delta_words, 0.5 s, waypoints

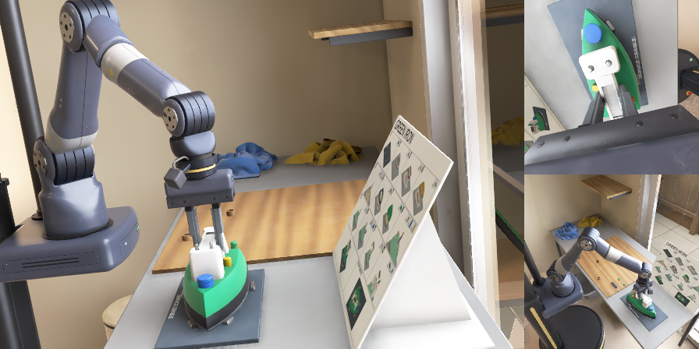R -137 359 1111, 1 100 0, -100 1 4, 27. Base. Camera 1269, -3 22 97, 99 12 0

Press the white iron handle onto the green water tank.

R tipleft 1 open 15 B500501500
